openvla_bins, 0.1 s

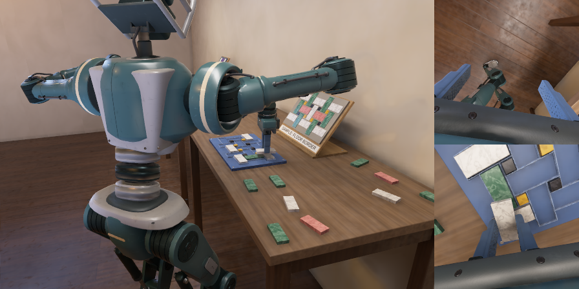R 183 12 1152, 3 93 36, -6 -35 93, 29. L -411 -140 1319, 2 93 36, 86 -20 46, 110. Base. Camera 485, -3 -93 -36

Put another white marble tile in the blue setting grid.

117 123 142 129 121 126 2 128 128 128 128 128 128 255 128 128 128
